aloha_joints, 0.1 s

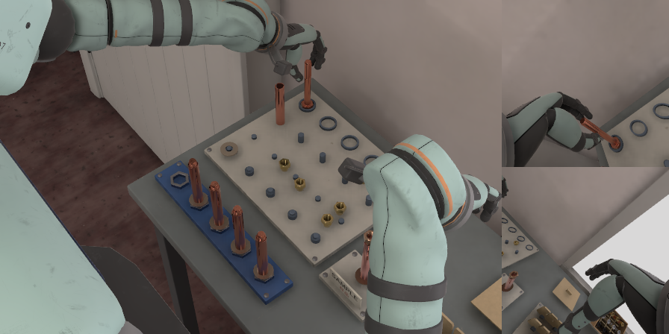R joints 31 13 -18 121 62 -142 86, 449 -130 269, 0 0 -100, 100 0 0, 81, tips 13 -10 103, 18 89 104, 3 90 105. L joints 43 43 -49 64 45 -44 59, 615 312 90, 13 -6 -99, -99 -12 -12, 24, tips 13 -21 105, 20 -58 105, 5 -58 105. Torso joints 377. Base. Camera 2 -404 998, 35 52 -78, 80 -61 -4
[0.745, 0.755, -0.860, 1.124, 0.786, -0.772, 1.034, 0.30, 0.013, -0.021, 0.105, 0.020, -0.058, 0.105, 0.005, -0.058, 0.105, 0.536, 0.222, -0.314, 2.110, 1.077, -2.479, 1.494, 1.00, 0.013, -0.010, 0.103, 0.018, 0.089, 0.104, 0.003, 0.090, 0.105, 0.377, 0.000, 0.000, 0.000]

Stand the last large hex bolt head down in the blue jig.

[0.743, 0.752, -0.860, 1.123, 0.779, -0.772, 1.038, 0.30, 0.013, -0.021, 0.104, 0.020, -0.058, 0.105, 0.005, -0.058, 0.105, 0.536, 0.222, -0.314, 2.109, 1.077, -2.478, 1.494, 1.00, 0.013, -0.010, 0.103, 0.018, 0.089, 0.104, 0.003, 0.090, 0.105, 0.377, 0.000, 0.000, 0.000]
